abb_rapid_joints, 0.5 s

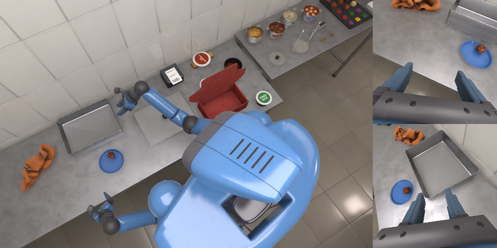R joints -20 46 76 30 -89 151, 682 126 210, 28 63 -72, 86 -49 -10, 45. L joints 67 -4 130 42 -94 135, 364 502 108, 76 8 -64, 11 -99 0, 94. Torso joints 656. Base. Camera -59 216 1496, 31 -23 -92, -63 -77 -2
T_ROB_R: MoveAbsJ [-20.4,46.1,75.9,29.5,-88.6,150.6], vmax, fine, tool0;
T_ROB_R: g_MoveTo 45.0;
T_ROB_L: MoveAbsJ [66.9,-4.0,129.9,41.9,-94.1,135.1], vmax, fine, tool0;
T_ROB_L: g_MoveTo 94.0;
Set_torso [656.1];
Set_base [0.0,0.0,0.0];

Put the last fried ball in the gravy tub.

T_ROB_R: MoveAbsJ [-33.8,35.9,79.7,21.5,-72.9,156.0], vmax, fine, tool0;
